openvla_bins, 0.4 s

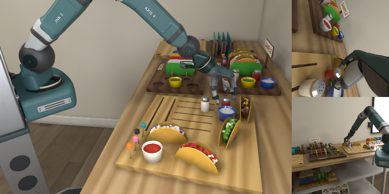R 287 5 873, 22 96 17, 94 -26 23, 30, tips 15 15 125, 15 77 125, 6 43 74. Base. Camera 495, -6 -88 -46

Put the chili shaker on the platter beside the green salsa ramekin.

128 131 129 128 128 128 70 128 129 128 128 127 128 128 128 129 128 128 128
